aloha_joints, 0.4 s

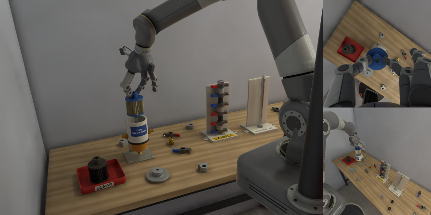R joints 2 20 30 95 -30 53 88, 654 236 314, 35 13 -93, 37 -93 1, 25, tips 0 -25 175, 30 97 176, 0 23 177, -30 98 175. Torso joints 751. Camera -330 645 642, 82 -44 -36, -49 -87 -6
[0.028, 0.356, 0.517, 1.664, -0.531, 0.927, 1.540, 0.16, 0.000, -0.025, 0.175, 0.030, 0.097, 0.176, 0.000, 0.023, 0.177, -0.030, 0.098, 0.175, 0.751]

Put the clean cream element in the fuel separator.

[0.012, 0.385, 0.497, 1.709, -0.535, 0.841, 1.590, 0.06, 0.000, -0.003, 0.166, 0.030, 0.095, 0.177, 0.000, -0.008, 0.164, -0.030, 0.094, 0.176, 0.751]
